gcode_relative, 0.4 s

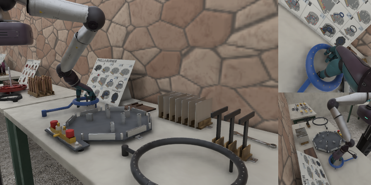R 389 234 855, 0 -1 -100, 95 32 0, 60, tips 19 6 127, 20 94 126, 4 68 125, -12 80 123, -19 34 62. Base. Camera 157 -1024 1189, 41 89 -22, 91 -42 -2

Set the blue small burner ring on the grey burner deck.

G91 G1 X0.6 Y0.1 Z13.9 A0.0 B0.0 C0.0 S96.0
